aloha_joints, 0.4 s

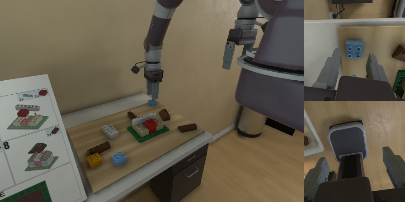R joints -15 15 19 127 0 19 15, 330 -115 228, 0 0 -100, 0 -100 0, 94. L joints -8 67 15 60 0 38 -88, 557 116 63, -1 0 -100, -99 11 1, 46. Torso joints 805. Base. Camera -39 471 379, 77 -45 -45, -51 -86 1
[-0.146, 1.165, 0.264, 1.050, -0.003, 0.668, -1.532, 0.49, -0.268, 0.254, 0.323, 2.225, -0.001, 0.340, 0.268, 1.00, 0.805, 0.000, 0.000, 0.000]

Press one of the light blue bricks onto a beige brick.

[-0.150, 1.170, 0.269, 1.047, -0.004, 0.653, -1.376, 0.48, -0.268, 0.254, 0.323, 2.224, -0.001, 0.340, 0.269, 1.00, 0.805, 0.000, 0.000, 0.000]
